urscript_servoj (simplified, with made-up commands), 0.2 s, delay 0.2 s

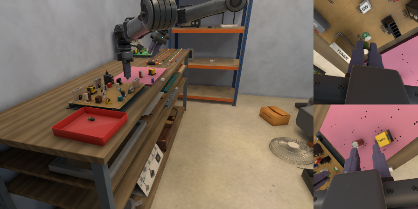R joints -35 7 2 118 -27 -51 59, 309 -211 915, 45 19 -87, -39 -84 -38, 26. L joints -6 2 -37 89 14 -83 78, 318 43 843, -1 0 -100, 82 -57 0, 11. Torso joints 626. Base. Camera -276 832 1127, 43 -80 -43, -89 -46 -3
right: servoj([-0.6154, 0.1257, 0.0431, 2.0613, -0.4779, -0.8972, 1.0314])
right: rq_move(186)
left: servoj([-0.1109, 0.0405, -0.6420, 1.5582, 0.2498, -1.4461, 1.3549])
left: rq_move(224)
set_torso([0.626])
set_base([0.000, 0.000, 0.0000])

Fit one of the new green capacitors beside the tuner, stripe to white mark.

right: servoj([-0.3028, -0.0193, 0.3068, 1.7960, -0.7813, -1.4025, 1.3949])
left: servoj([-0.1110, 0.0227, -0.6236, 1.4889, 0.2383, -1.3822, 1.3498])
left: rq_move(255)
